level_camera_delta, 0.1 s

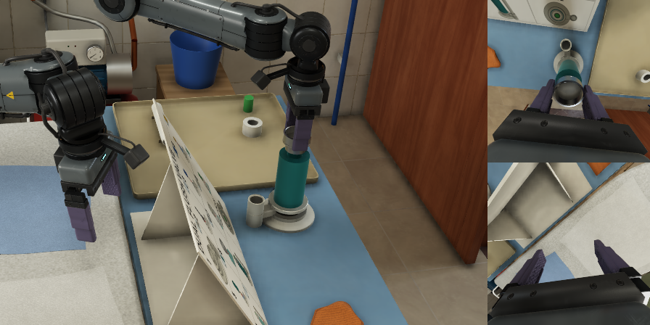R -158 789 969, 13 99 7, -24 10 -97, 94. L 168 835 1286, 0 100 0, -17 0 99, 53. Base. Camera 1030, 5 58 82, 100 -8 0

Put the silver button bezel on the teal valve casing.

R500500500 L500505500500500500490 B500500500
